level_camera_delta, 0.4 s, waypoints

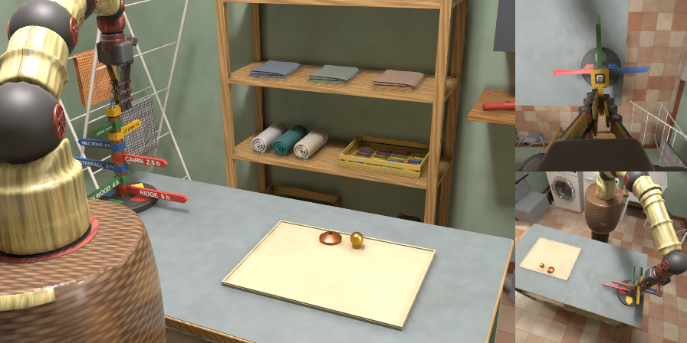R -414 502 1719, 0 100 0, -91 1 41, 9. Base. Camera 1619, -2 39 92, 100 4 0

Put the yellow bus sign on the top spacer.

R500503500500500500491 B500500500
